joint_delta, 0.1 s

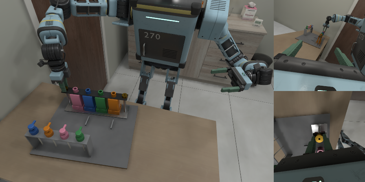R joints 123 57 -120 90 -82 72 102, 512 -396 948, 0 0 -100, -95 -31 0, 24. L joints -4 36 36 122 -54 77 -59, 331 323 1052, 38 -92 -7, -92 -39 8, 110. Torso joints 468. Base. Camera 1041 139 1560, -70 -20 -69, -30 95 3

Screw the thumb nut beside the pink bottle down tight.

R501502496505496494773476 L499499499499499501499500 B500500500
